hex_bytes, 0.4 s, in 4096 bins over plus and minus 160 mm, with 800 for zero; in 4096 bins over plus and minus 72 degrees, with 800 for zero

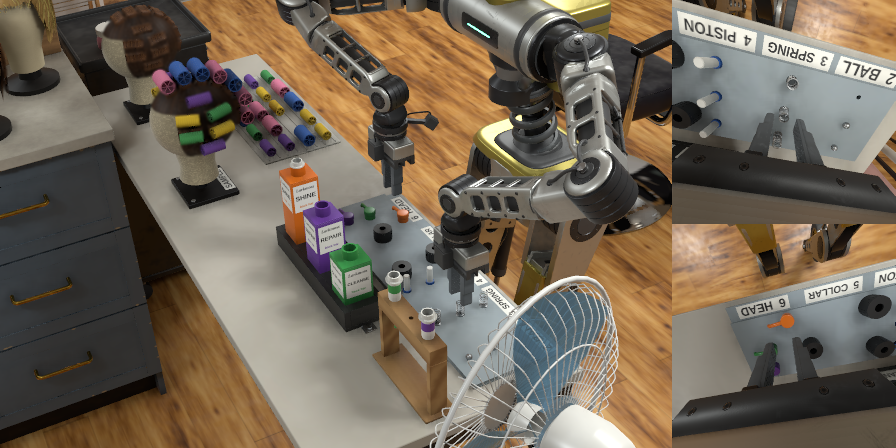R 42 1103 1726, 0 100 0, 43 0 -90, 25. L 148 1138 1411, 0 100 0, 44 0 -90, 28. Base. Camera 1979, -4 57 82, 100 7 0

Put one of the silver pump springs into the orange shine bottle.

800800800800800800C677F97FC8AA800800800BDC800800800
